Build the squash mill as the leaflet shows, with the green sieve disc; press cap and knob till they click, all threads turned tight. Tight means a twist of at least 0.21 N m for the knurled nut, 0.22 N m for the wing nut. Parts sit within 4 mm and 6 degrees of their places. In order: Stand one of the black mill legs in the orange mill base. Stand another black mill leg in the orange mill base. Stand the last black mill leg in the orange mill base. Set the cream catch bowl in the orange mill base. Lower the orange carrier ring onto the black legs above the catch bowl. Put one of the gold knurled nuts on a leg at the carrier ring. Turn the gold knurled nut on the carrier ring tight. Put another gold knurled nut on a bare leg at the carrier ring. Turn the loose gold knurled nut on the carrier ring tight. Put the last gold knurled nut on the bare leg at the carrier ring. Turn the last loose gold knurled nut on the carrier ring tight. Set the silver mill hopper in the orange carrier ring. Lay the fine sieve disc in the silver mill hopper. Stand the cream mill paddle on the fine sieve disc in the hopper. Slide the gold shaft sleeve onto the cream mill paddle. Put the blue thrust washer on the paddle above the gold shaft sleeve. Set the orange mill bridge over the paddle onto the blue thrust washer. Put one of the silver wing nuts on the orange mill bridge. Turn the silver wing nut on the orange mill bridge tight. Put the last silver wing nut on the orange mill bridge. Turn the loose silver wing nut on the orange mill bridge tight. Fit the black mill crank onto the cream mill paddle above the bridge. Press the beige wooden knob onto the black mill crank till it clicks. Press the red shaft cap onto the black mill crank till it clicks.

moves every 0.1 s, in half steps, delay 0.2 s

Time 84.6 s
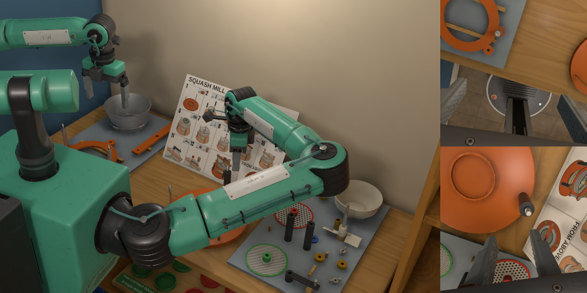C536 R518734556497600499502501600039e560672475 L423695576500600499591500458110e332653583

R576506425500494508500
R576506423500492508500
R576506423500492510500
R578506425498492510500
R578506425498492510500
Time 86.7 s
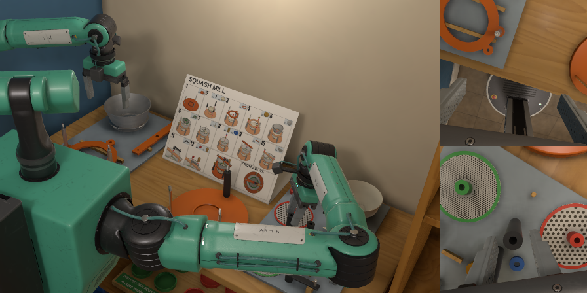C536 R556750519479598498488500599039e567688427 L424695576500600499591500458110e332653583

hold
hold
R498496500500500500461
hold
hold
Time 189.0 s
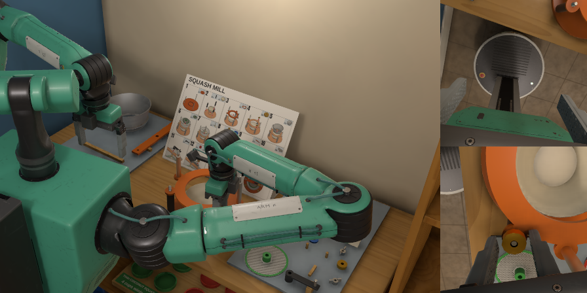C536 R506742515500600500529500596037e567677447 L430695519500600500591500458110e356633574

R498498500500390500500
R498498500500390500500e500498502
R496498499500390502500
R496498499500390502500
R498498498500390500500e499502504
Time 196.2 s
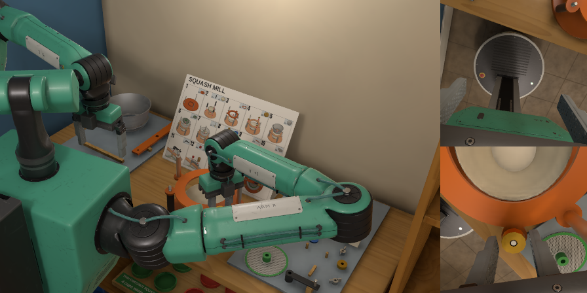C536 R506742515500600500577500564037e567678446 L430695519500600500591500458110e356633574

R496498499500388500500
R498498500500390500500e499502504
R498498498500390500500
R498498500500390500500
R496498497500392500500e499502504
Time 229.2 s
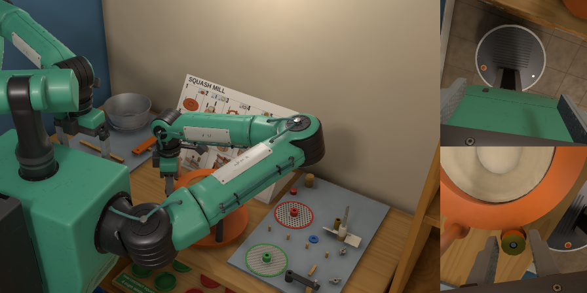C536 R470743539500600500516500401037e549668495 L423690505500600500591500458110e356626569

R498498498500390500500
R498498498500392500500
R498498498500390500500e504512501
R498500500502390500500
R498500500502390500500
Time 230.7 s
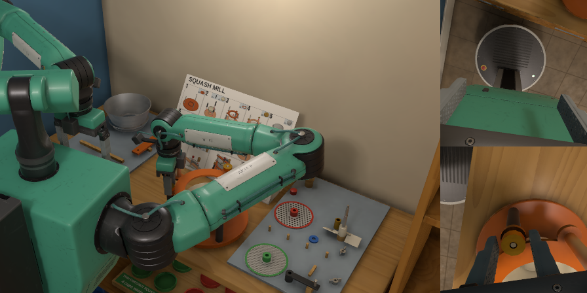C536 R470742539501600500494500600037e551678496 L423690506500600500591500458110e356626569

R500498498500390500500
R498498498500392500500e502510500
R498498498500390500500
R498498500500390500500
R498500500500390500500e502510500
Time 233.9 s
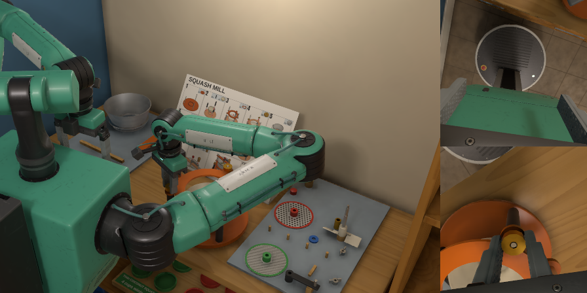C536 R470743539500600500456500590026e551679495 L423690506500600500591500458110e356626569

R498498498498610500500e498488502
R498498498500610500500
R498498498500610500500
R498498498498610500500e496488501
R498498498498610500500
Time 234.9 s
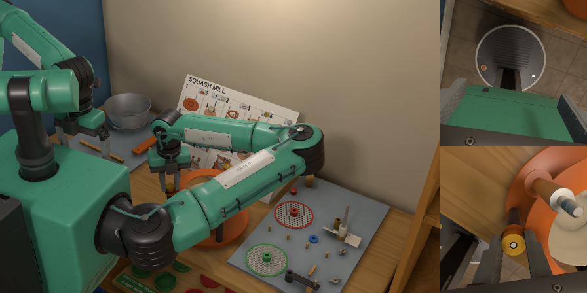C536 R470743539500600500599500516026e551674496 L423690505500600500591500458110e356626569

R498496498500608500500
R498496498500608500500e494486501
R498496498500608500500
R498496498500610500500
R498496498498610500500
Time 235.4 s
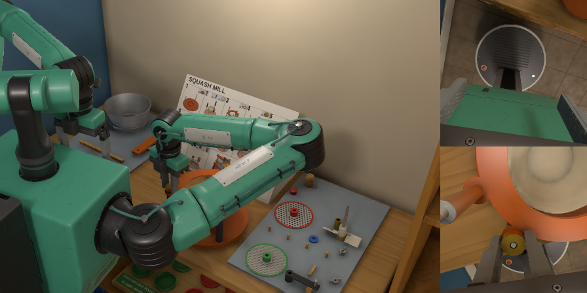C536 R470743539500600500560500420026e550670495 L423690506500600500591500458110e356626569

R498496498498610500500e494482501
R500496498500602500510
R500496498500568500500
hold
R498500500498504500500
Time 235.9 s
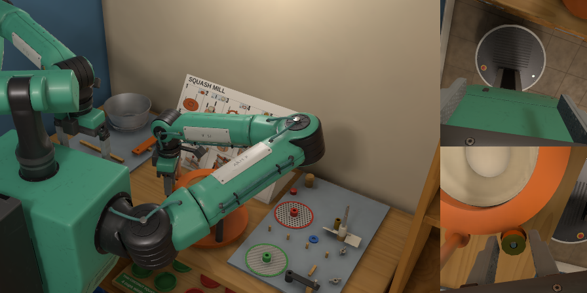C536 R470743539500600501481501402036e549667495 L423690506500600500591500458110e356626569

R498500500
hold
hold
hold
R498498498500454500500
R498498498500408500500
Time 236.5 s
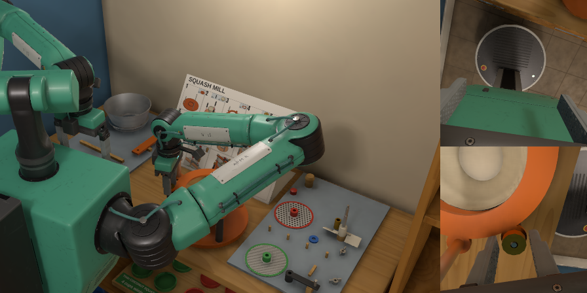C536 R470743539500600500476500403036e549667495 L423690506500600500591500458110e356626569

R498498498500386500500e506516501
R498498498500384500500
R498498500502386500500
R498500500502384500500e504514501
R500500498500382500500
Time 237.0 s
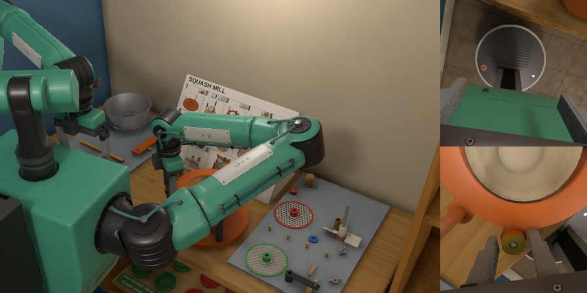C536 R470742539501600500555499417036e550671495 L423690506500600500591500458110e356626569

R498498498500384500500
R498498498500384500500e502512500
R498498498500384500500
R498498498500384500500
R498498500500386500500e502512502
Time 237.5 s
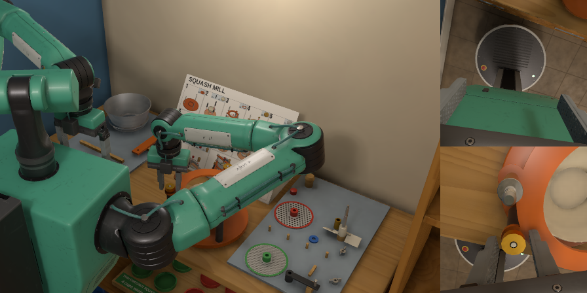C536 R470743539501600500600499506036e550673496 L423690506500600500591500458110e356626569

R498498500500386500500
R498500498500384500500
R498500498500384502500e504514499
R498498498500384502500
R498498500500384500500
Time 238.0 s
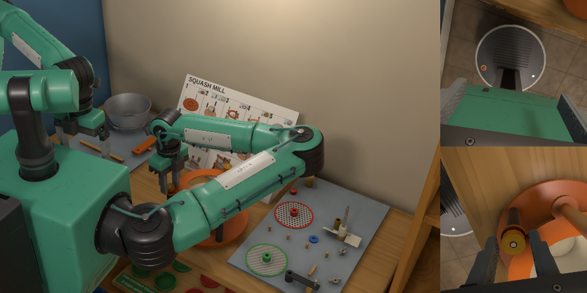C536 R470743539501600500556500583036e551676496 L423690506500600500591500458110e356626569

R498500500502386500500e500508500
R498498500500386500500
R498498498500386500500
R498498498500382500500
R500498498500384500500e502508500
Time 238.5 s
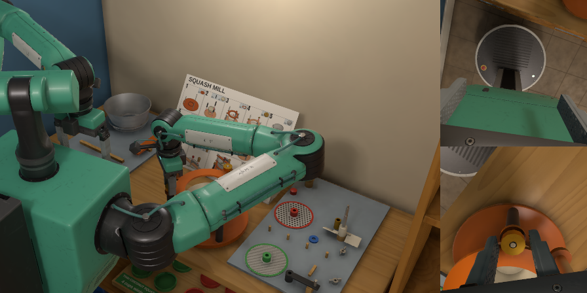C536 R470743539500600500457500590036e551678496 L423690506500600500591500458110e356626569

R498498498500384500500
R498500498500392500500
R498500498500428500500
hold
hold
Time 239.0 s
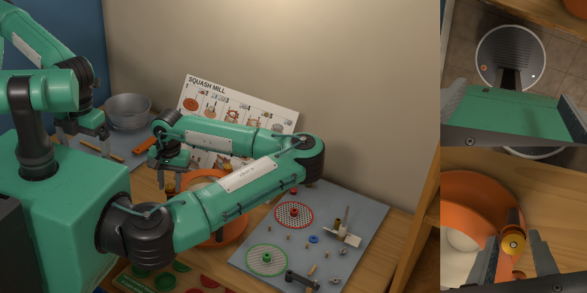C536 R470743539500600500400500510036e552681496 L423690505500600500591500458110e356626569

R498498500500500500463
hold
hold
hold
hold
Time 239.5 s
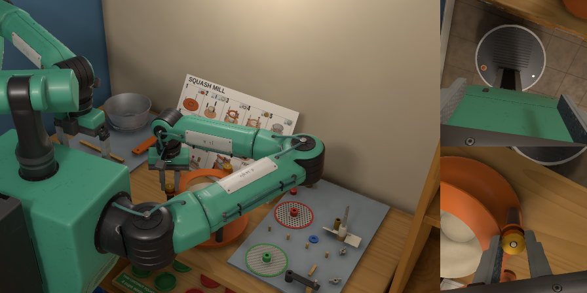C536 R470742539500600500400500497026e552682496 L423690505500600500591500458110e356626569

hold
R498498498500544500500e498492500
R498498498500586500500
R498498498500606500500
R498498498500606500500e498490500
R498498498500606500500
R498498498500606500500
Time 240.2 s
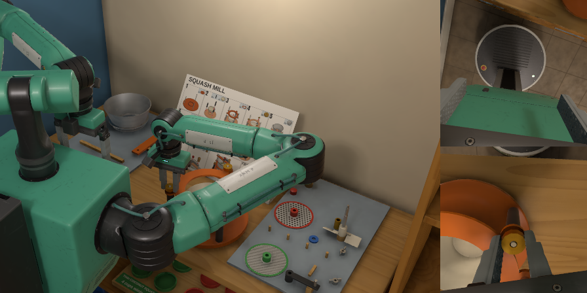C536 R470743539500600500415500553026e552680496 L423690506500600500591500458110e356626569

R498498498500606500500
R498498498498608500500e498492502
R498498498498606500500
R498498498500608500500e496488501
R498498500500608500500
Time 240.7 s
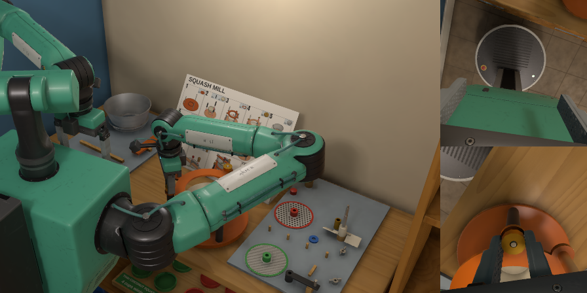C536 R470743539500600500484500599026e551678496 L423690506500600500591500458110e356626569

R498498500500608500500
R498498500500606500500e496488501
R498498500498606500500
R498498500498608500500
R498498500500606500500
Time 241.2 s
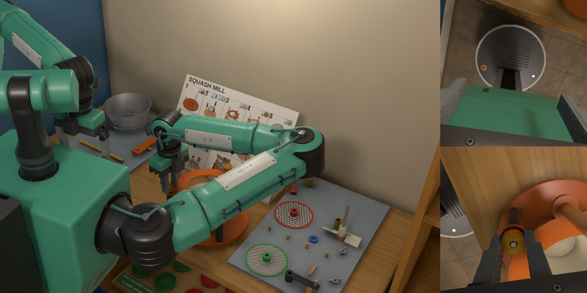C536 R470743539500600500578500563026e551675496 L423690505500600500591500458110e356626569

R498498500500606498500e496484501
R498498500500608498500
R498498500500608498500
R498498500500602498500
R500498500500576498500
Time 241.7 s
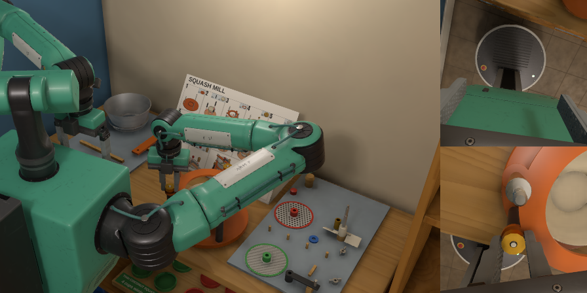C536 R470743539500600500596500472026e550672495 L423690505500600500591500458110e356626569

R500498500500548500500
R500498500500532500500e498490500
R500498500500528498500
R500498500500528498500
R500498500500528500500
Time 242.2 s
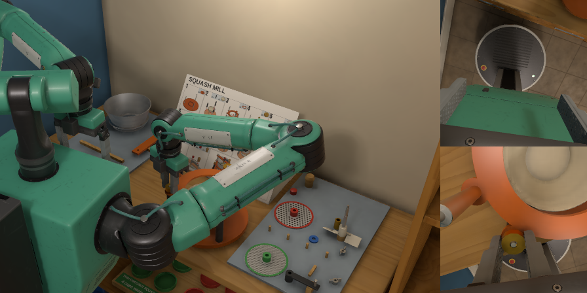C536 R470743539500600500570500428026e550671495 L423690505500600500591500458110e356626569

R500498500500528500500
R500498500500530500500
R500498500500530498500
R500498498500528498500
R500498498500528500500
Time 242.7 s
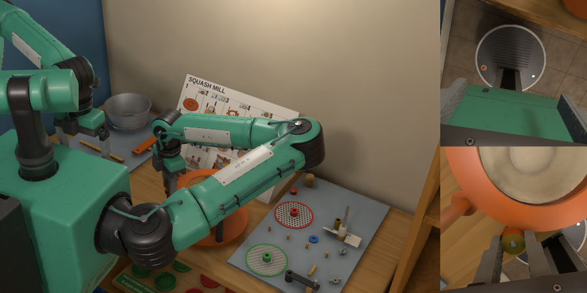C536 R470743539500600500549500413026e550670495 L423690505500600500591500458110e356626569

R500498498500528500500
R500498498500528500500
R500498498500528498500
R500498498500528498500
R500498498500528500500
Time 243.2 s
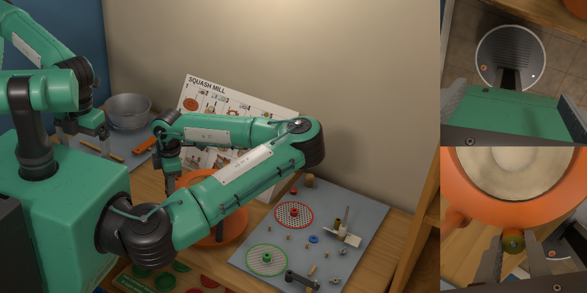C536 R470743539500600500523500403026e550669495 L423690506500600500591500458110e356626569

R500498498500530500500e496490499
R500498498500530500500
R500498498498530500500
R500498498498530500500
R498498498500490500500
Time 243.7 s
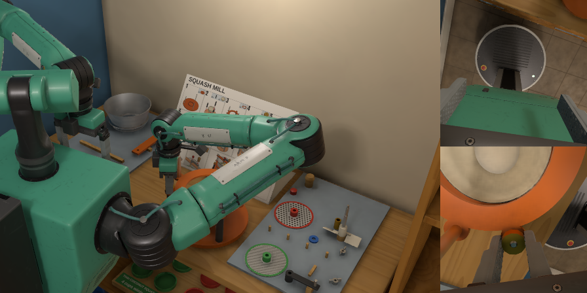C536 R470743539500600500500500400026e549668495 L423690505500600500591500458110e356626569

hold
hold
hold
hold
R498498498500508500500
R498498498500514500500
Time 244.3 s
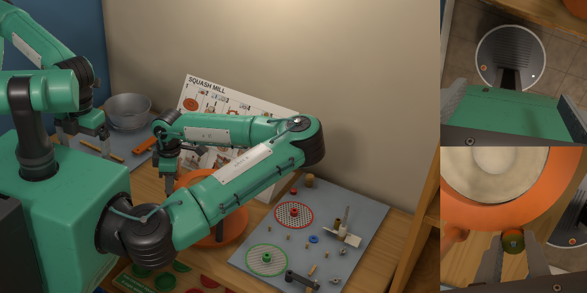C536 R470743539500600500499500400025e549668495 L423690506500600500591500458110e356626569

hold
hold
hold
R498498498500504500519
hold
hold
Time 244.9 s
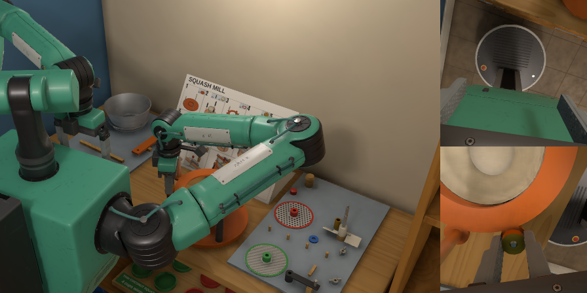C536 R470743539500600500495500400025e549668495 L423690506500600500591500458110e356626569

hold
R502488498 L500504510
R507470493 L501510529502500502500
R526454483500500500496 L504518554501500504460
R553450468 L508524577501500504460e479542533
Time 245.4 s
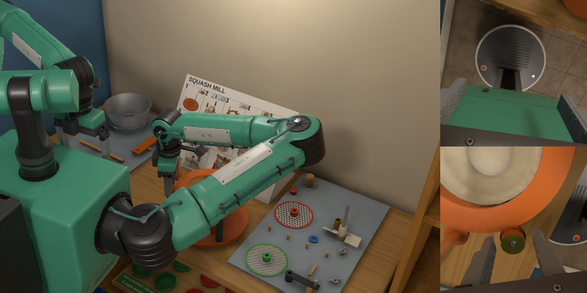C536 R471741538500600500493500400044e550667493 L423691507500600500591500458110e355627570

R578452456 L510530594503500505460e475546534
R588456448 L511532600505500505460e475548532
R590458444e544504380 L511534602505500507460e479548533
R590460444 L509534602505498507500e482546529
R590462446 L508534603505498507500e485544526
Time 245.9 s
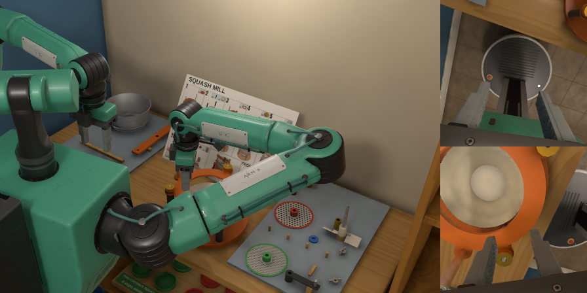C536 R487729529499600500493500400040e561666468 L426698529495600502590505458035e350639578

R588464448500498498500 L510534604505500505500e488542522
R574470455 L511532602503500505500e490538520
R560476463 L508532603503500505500e494538519
R546492472 L508532603505500507500e501534516
R537512477 L508534603505500507500e506528513
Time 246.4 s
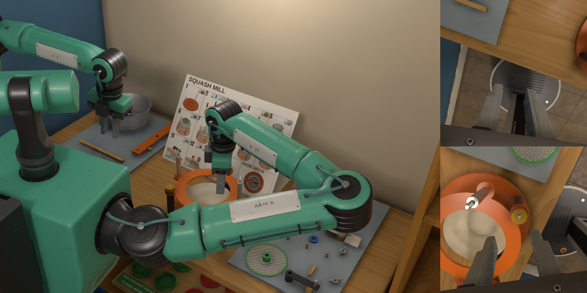C536 R509721516499600501494501400040e566672440 L429707556489599504590511459026e347649584

R539538475 L511532602505500505500
R548560471 L511532602505500505500
R556578464 L510532604505500505500
R558584462 L510532604505500505500
R558586462 L510532604505500505500e527522509
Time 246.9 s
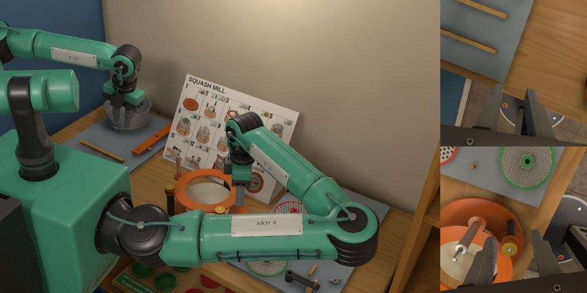C536 R521729509500600501494501400040e566682426 L432717582484598507589518459026e349657588

R556584464 L509532602505500505500e533520508
R551580467 L510532604505500507500e535524509
R539572475500500498500 L510532604e541528510
R525560485 L510532604503500505500e548526507
R510544492 L510532604505500505500
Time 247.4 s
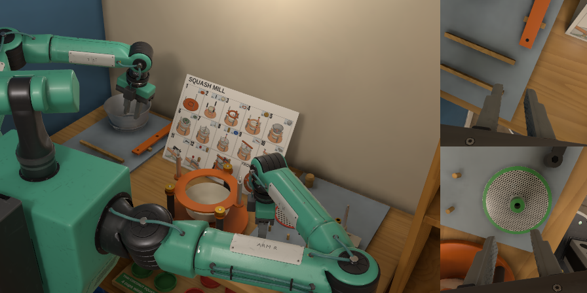C536 R535750500499600500494500400040e564691412 L435725606479597509588523460026e354662590

R503526496 L510532604505500505500
L511530602505500505500
R498500500 L511530602505500505500
L512530604505500505500
L511534592505500505500
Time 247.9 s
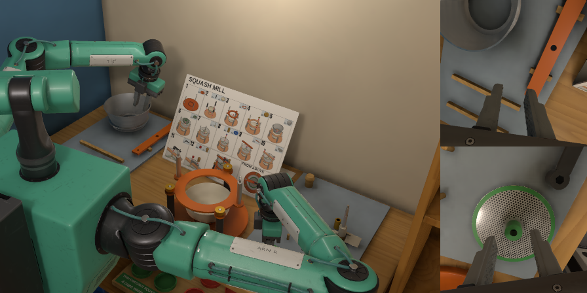C536 R539760498500600500494500400040e563693409 L438735636473596511587529461026e370672591

L508538575505500505500
L505536550
L503532525
L500522508
hold
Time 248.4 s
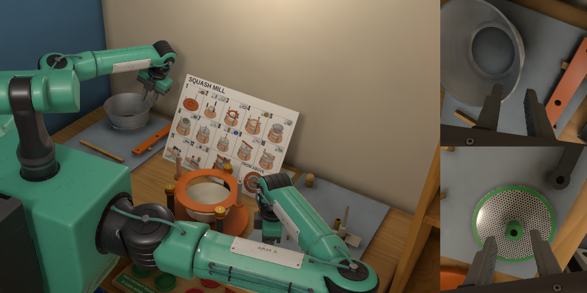C536 R539761498500600500494500400040e563693409 L441745655469594513586534462026e386682589

hold
hold
hold
hold
hold
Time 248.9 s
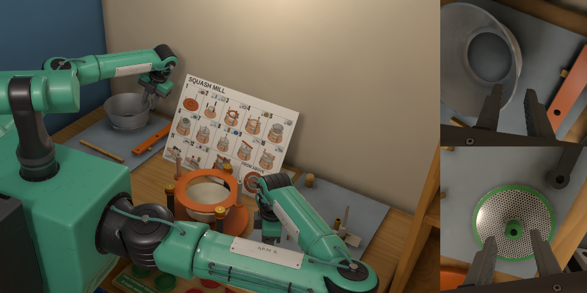C536 R539760498500600500494500400040e563693409 L441747656469594514586534462026e386683589

L498496498
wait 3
L492518500
L487538504
L483544505
L485536505
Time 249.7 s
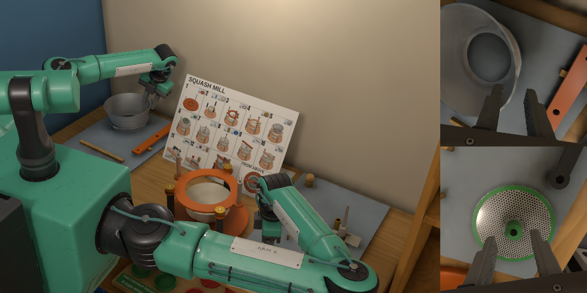C536 R539760498500600500494500400040e563693409 L441749656469594514586534462026e386685589

L487526502
L490516500
L494508499
hold
hold
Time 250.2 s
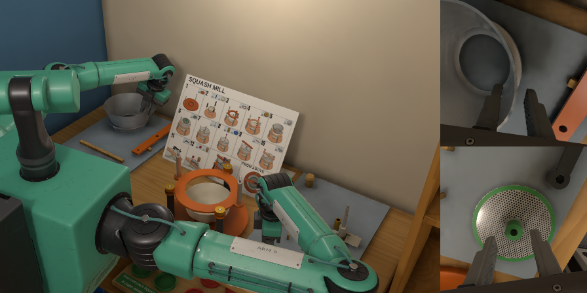C536 R539760498500600500494500400040e563693409 L438757657469594514586534462026e385688590

L496498499500500500474
hold
hold
hold
hold
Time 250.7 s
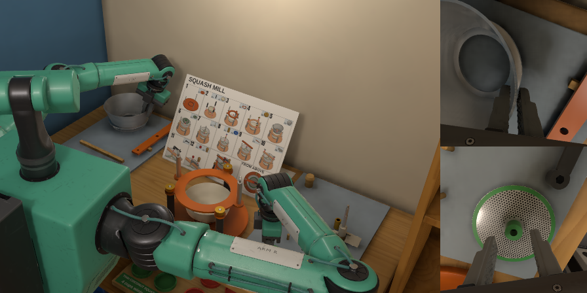C536 R539760498500600500494500400040e563693409 L438757657469594514586534462003e385688590

hold
L499476496
L502454490500498498500
L511426476503488496500
L522410457503478496500
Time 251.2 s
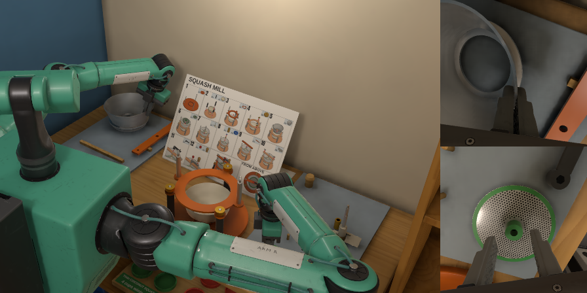C536 R539761499500600500494500400040e563693409 L438755657470594513586533462003e385688590

L534404441503472494500
L539410434501468494500
L540418432501466494500
L542424433501466494500e521460486
L542434431501466494500e523464486
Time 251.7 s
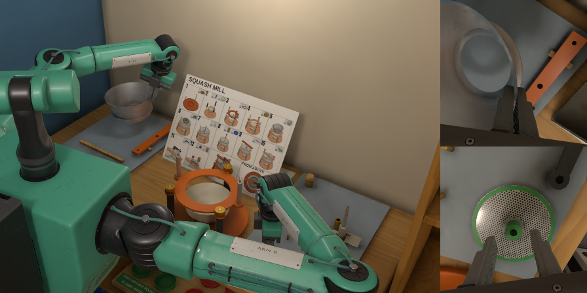C536 R539760498500600500494500400040e563693409 L446734645472596508594528483003e383676589

L542440429499464496500e526470483
R496498497 L543448425499462496500e527478485
L546450421499462496500e529480485
L546452419498464498500e530478481
L546454421498464498500
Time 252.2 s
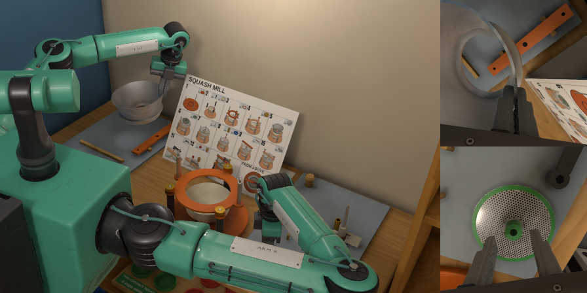C536 R538760498500600500494500400040e563693409 L459718625477597498596523518003e387666585

L545458425498464500500
L545456425498462500500
L545458425496462499500
L545456423496462499500
L543458425496468501500
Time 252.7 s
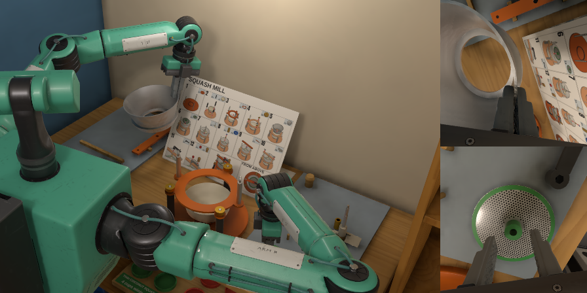C536 R538760498500600500494500400040e563693409 L472707605482598489585521549003e393661581

L540460428495472503500
L535466437495474503500
L528474450496474501500
L522484459496474501500
L520492461495476503500
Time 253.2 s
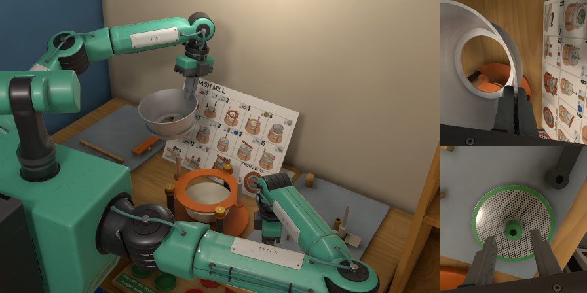C536 R539760498500600500494500400040e563693409 L482699589485597481568524569003e400657576

L524498452495474503500
L531500443495472503500e528500483
L537502436493468505500e532500480
L540506432493468505500
L537520436493470505500
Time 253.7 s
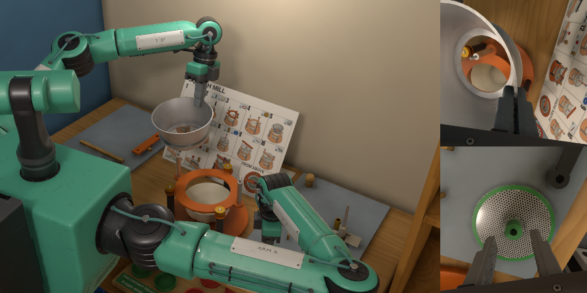C536 R538760498500600500494500400040e563693409 L489699578489596476550527582003e403656574

L531534445493474505500
L523560454493478505500
L519582463495482503500
L514586472495486503500
L508572481495490503500
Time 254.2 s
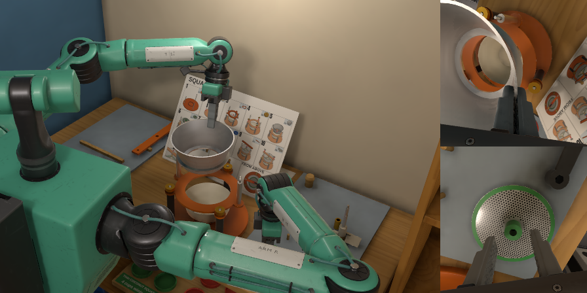C536 R539760498500600500494500400040e563692410 L499709563492595469527532591003e409659571

L502554488
L499536494
L496514497
hold
hold
